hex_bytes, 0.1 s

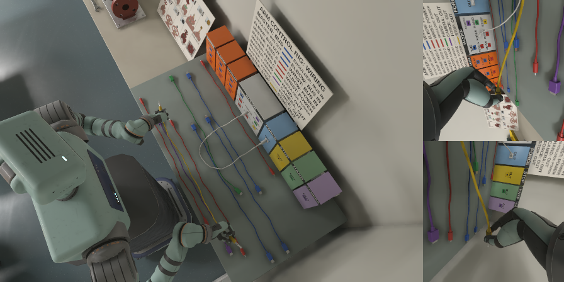R 79 1100 -12, 57 64 -51, 68 -1 74, 1, tips 13 30 105, 14 50 106, 6 38 52. L -213 1100 507, -14 65 75, -98 0 -19, 2, tips 13 -29 104, 13 -49 105, 6 -37 53. Base. Camera 2058, 1 95 32, 100 -1 0

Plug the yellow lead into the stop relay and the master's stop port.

800807804800800800FFF8008008008008008008008008008017F9803800800800FFF8008188097FC7EA8098017F67EA800800800
